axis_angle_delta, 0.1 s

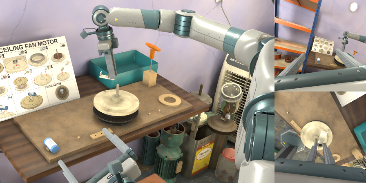R 662 -421 207, -25 -6 -97, 20 -98 1, 23. L 502 202 307, 77 -63 -8, -55 -72 43, 128. Base. Camera 190 914 920, 23 -85 -48, -95 -31 10

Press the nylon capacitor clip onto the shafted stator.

right position: -2.4 1.3 1.6; rotation: 0.02 0.02 -1.00 22.5; gripper: 1.1
left position: 0.0 0.0 0.0
